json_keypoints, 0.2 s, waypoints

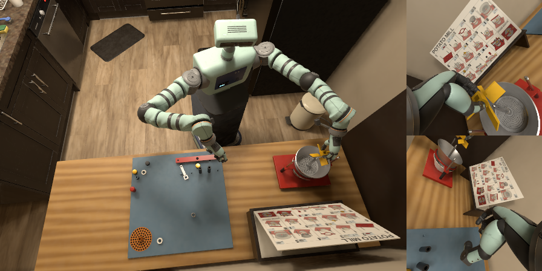R 508 -295 286, 3 -14 -99, 91 42 -3, 28, tips 13 12 90, 13 67 92, 5 36 62. L 701 155 290, -1 0 -100, -93 36 1, 17, tips 13 -24 104, 18 -53 106, 3 -54 105. Base. Camera 784 -475 1207, -39 17 -90, 42 91 -1
{"right": {"points": [504.5, -278.1, 405.1, 486.3, -304.7, 287.0, 529.5, -284.8, 285.5], "thumb": [12.8, 11.6, 90.3], "index": [13.0, 67.1, 91.6], "middle": [5.4, 36.4, 62.1]}, "left": {"points": [701.8, 155.1, 409.9, 683.8, 162.1, 290.0, 718.7, 148.7, 289.8], "thumb": [12.9, -23.6, 104.3], "index": [18.0, -53.5, 105.5], "middle": [3.0, -53.7, 105.1]}, "base": [0.0, 0.0, 0.000]}

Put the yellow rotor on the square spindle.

{"right": {"points": [504.8, -277.8, 405.0, 486.5, -304.6, 287.0, 529.8, -284.5, 285.4], "thumb": [12.4, 11.1, 90.5], "index": [12.7, 67.1, 91.6], "middle": [5.5, 36.6, 61.8]}, "left": {"points": [702.6, 155.6, 383.4, 692.2, 159.8, 263.4, 713.3, 151.5, 263.4], "thumb": [13.7, -34.5, 101.0], "index": [17.6, -46.1, 103.5], "middle": [3.2, -49.4, 103.3]}, "base": [0.0, -0.2, 0.000]}
